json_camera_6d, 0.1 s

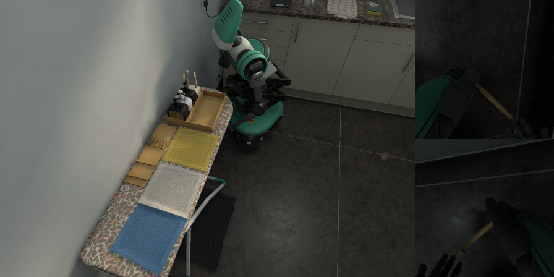R 63 -148 2388, 35 86 -36, -20 45 87, 30, tips 56 104 74, 27 144 97, 5 154 102, -18 145 97, -40 123 85. L 96 -80 2327, -37 -46 81, -2 -86 -50, 28, tips 55 -104 75, 26 -141 101, 5 -153 102, -17 -142 102, -40 -123 85. Base. Camera 1903, -5 -65 -76
{"right": {"position": [0.063, -0.148, 2.388], "rotation": [-0.914, 0.235, -0.331, -0.202, 0.446, 0.872], "gripper": 0.030, "thumb": [0.056, 0.104, 0.074], "index": [0.027, 0.144, 0.097], "middle": [0.005, 0.154, 0.102], "ring": [-0.018, 0.145, 0.097], "little": [-0.040, 0.123, 0.085]}, "left": {"position": [0.096, -0.080, 2.327], "rotation": [-0.931, 0.202, -0.305, -0.022, -0.863, -0.504], "gripper": 0.028, "thumb": [0.055, -0.104, 0.075], "index": [0.026, -0.141, 0.101], "middle": [0.005, -0.153, 0.102], "ring": [-0.017, -0.142, 0.102], "little": [-0.040, -0.123, 0.085]}, "base": [0.000, 0.000, 0.000]}

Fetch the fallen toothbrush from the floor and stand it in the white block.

{"right": {"position": [0.063, -0.158, 2.379], "rotation": [-0.913, 0.239, -0.332, -0.187, 0.478, 0.858], "gripper": 0.029, "thumb": [0.055, 0.104, 0.074], "index": [0.027, 0.143, 0.098], "middle": [0.005, 0.151, 0.104], "ring": [-0.018, 0.145, 0.097], "little": [-0.040, 0.123, 0.085]}, "left": {"position": [0.096, -0.087, 2.316], "rotation": [-0.932, 0.202, -0.302, -0.007, -0.842, -0.540], "gripper": 0.027, "thumb": [0.055, -0.103, 0.075], "index": [0.027, -0.144, 0.096], "middle": [0.005, -0.151, 0.104], "ring": [-0.018, -0.145, 0.097], "little": [-0.040, -0.123, 0.085]}, "base": [0.000, 0.000, 0.000]}
